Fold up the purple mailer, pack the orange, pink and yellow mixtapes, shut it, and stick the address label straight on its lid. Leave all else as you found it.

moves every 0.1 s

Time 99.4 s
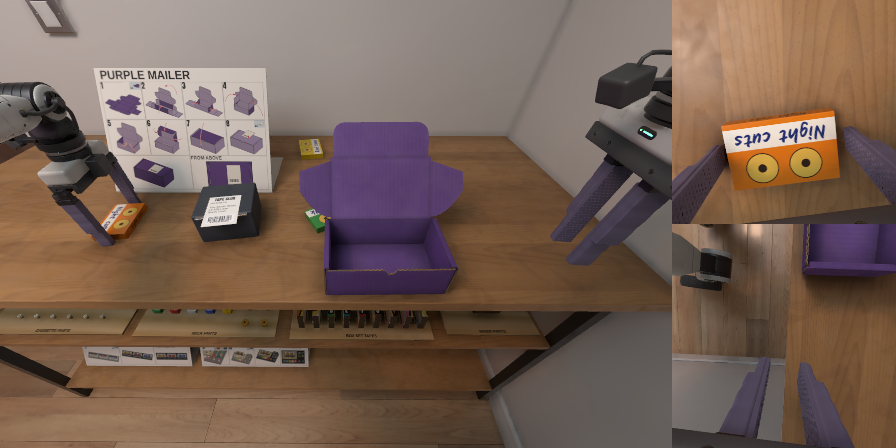C543 R580568309500600500510500600030e627524256 L375605363500600500487500599128e390534290 E506543

L500500500500500500460
L500500500500500500460
hold
hold
L500500501500500500460
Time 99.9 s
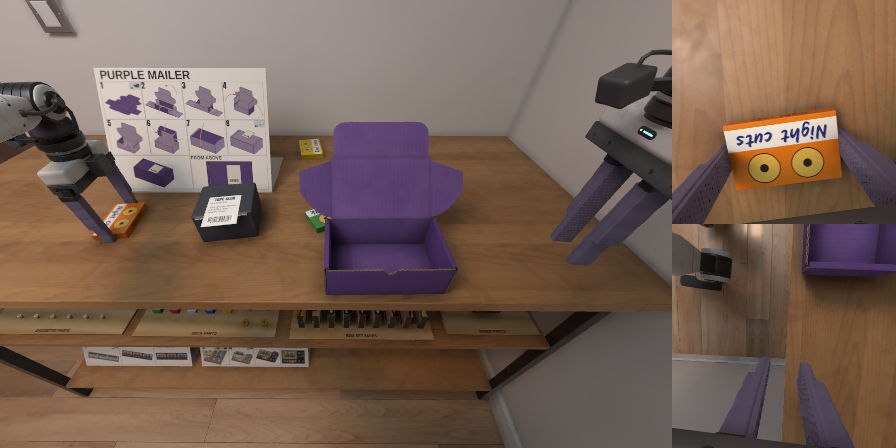C543 R580567309500600500510500600030e627524256 L375605363500600500487500599108e390534290 E506543

L500500500500500500490
L500500500500500500490
L500500500500500500490
hold
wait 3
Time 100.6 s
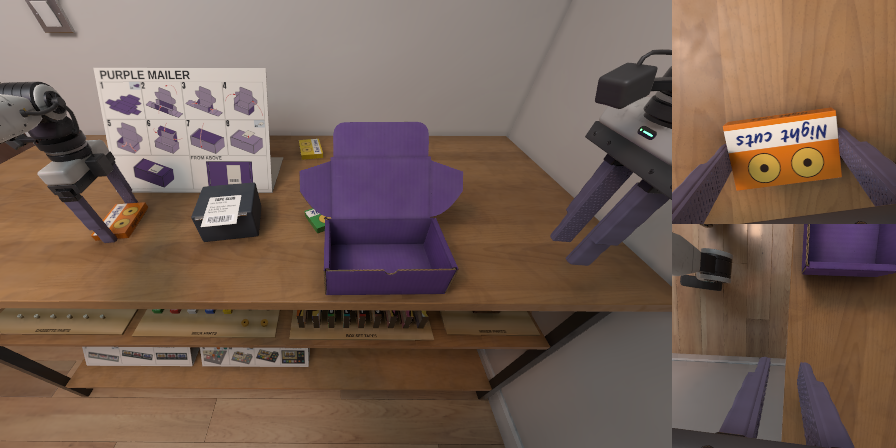C543 R580567309500600500510500600030e627524256 L375605363500600500487500599108e390534290 E506543

L500477500
L502453499
L514445494500504500500
L528452489500508500500
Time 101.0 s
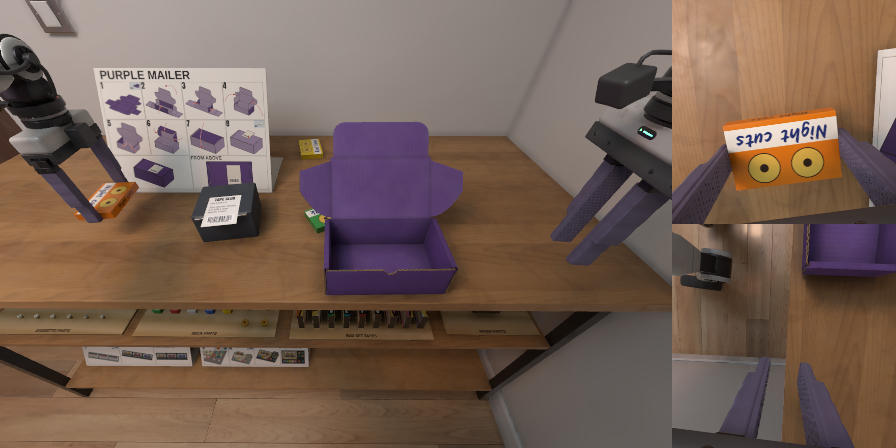C543 R580568309500600500510500600030e627524256 L379586362500600501491499600108e389528288 E506543

L541466483500512500500
L552478479499516500500e488487484
L557484477499517500500
L559485476499517499500
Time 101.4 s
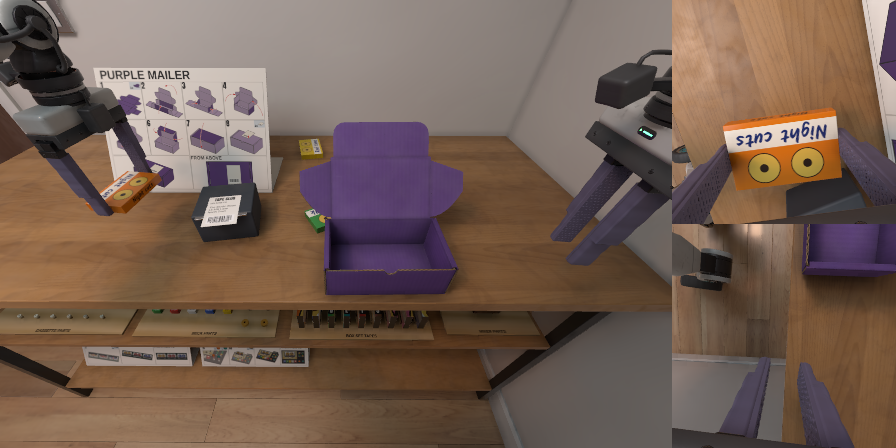C543 R580568309500600500510500600030e627524256 L402576353499600501514499599108e383522281 E506543

L558485476499518499500
L558486477499518499500
L559486478499517499500
L560486477498517499500e513488509
